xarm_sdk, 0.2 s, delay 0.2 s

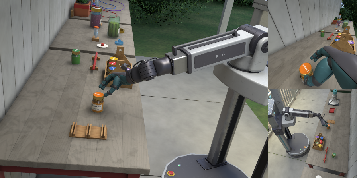R 689 -162 905, 65 -6 -75, -9 -100 0, 57, tips 15 12 122, 23 84 123, 7 85 123, -8 31 78, -18 32 70. Base. Camera 1139 926 1523, -43 -78 -45, -90 42 12
arm.set_servo_cartesian([689.0, -162.3, 905.1, -179.8, -41.0, -5.2])
arm.set_gripper_position(520)
arm.move_thumb(15.4, 12.1, 121.9)
arm.move_index(23.4, 83.5, 122.9)
arm.move_middle(6.6, 84.5, 122.7)
arm.move_ring(-8.5, 31.2, 78.0)
arm.move_little(-17.9, 32.1, 69.7)
base.move(0.0, 0.0, 0.0)

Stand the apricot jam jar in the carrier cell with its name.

arm.set_servo_cartesian([711.0, -163.1, 879.6, -179.5, -40.7, -4.9])
arm.set_gripper_position(538)
arm.move_thumb(15.3, 10.4, 122.1)
arm.move_index(23.9, 84.0, 122.9)
arm.move_middle(6.6, 84.7, 122.9)
arm.move_ring(-8.5, 31.3, 77.2)
arm.move_little(-18.1, 32.2, 71.0)
base.move(-0.1, 0.2, 0.0)
